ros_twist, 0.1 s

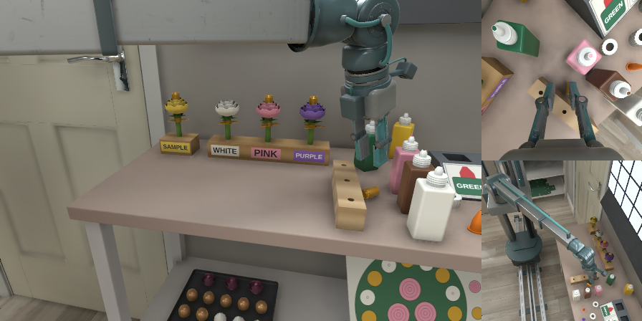R 842 518 875, 21 20 -96, 70 -72 0, 25. Base. Camera 737 -37 1077, -22 90 -38, 97 23 -1

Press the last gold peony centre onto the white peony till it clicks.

twist: {linear: {x: 0.017, y: -0.041, z: -0.045}, angular: {x: -0.08, y: 0.04, z: 0.14}}
gripper: {position: 0.025}
cmd_vel: {linear: {x: 0.000, y: 0.000}, angular: {z: 0.00}}
